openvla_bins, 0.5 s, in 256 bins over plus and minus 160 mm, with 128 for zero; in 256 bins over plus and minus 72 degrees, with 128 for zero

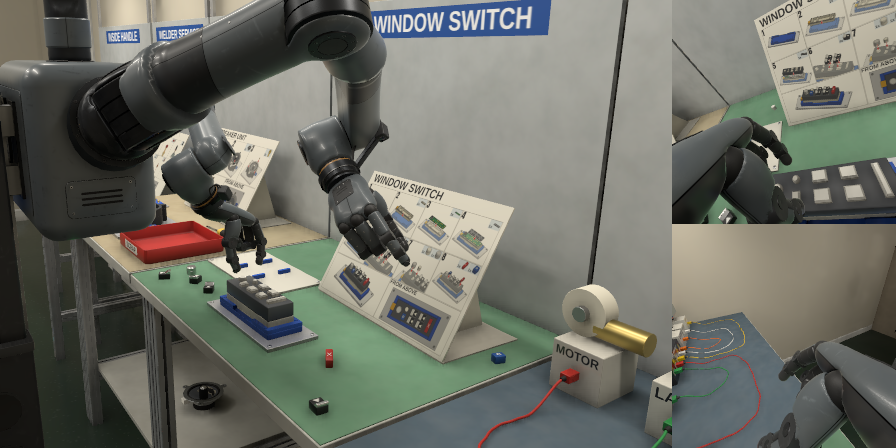R 91 41 919, 61 79 8, -19 24 -95, 45, tips 17 4 124, 27 88 125, 6 44 75, -13 40 66. L -180 75 1265, 14 98 15, -55 20 -81, 25, tips 17 -17 123, 26 -74 125, 6 -43 75, -13 -40 66. Base. Camera 521, 2 -97 -26

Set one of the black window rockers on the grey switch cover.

128 128 128 128 128 128 120 128 128 128 128 128 128 128 128 128 128 128 128 91 115 156 122 83 105 60 128 124 127 128 128 129 128 127 128 128 128 128 128 128 128
